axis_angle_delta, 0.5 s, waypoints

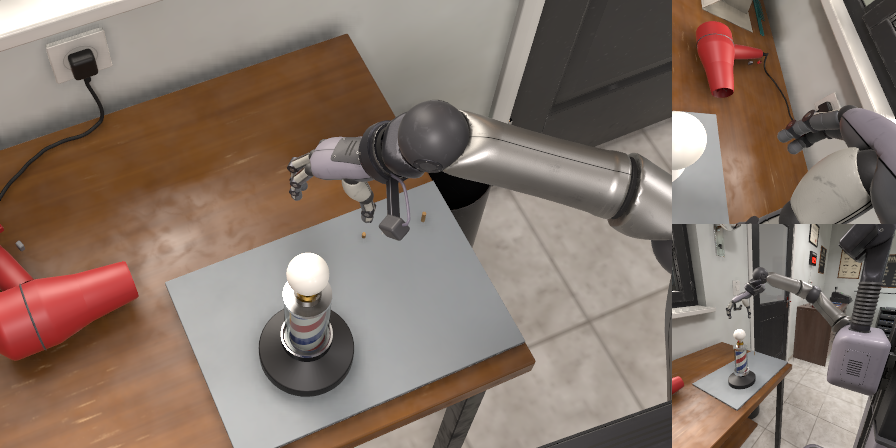R 543 30 311, -1 1 -100, 79 61 0, 71, tips 12 -2 104, 20 81 105, 5 81 105, -8 34 55. Base. Camera 12 345 1367, 42 -25 -87, -47 -88 3

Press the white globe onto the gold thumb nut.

position: 0.9 -1.1 0.1; rotation: -0.74 -0.63 -0.22 0.2; gripper: 7.1; index: 0.0 0.0 0.0; middle: 0.0 0.0 0.0; ring: 0.0 0.0 0.0
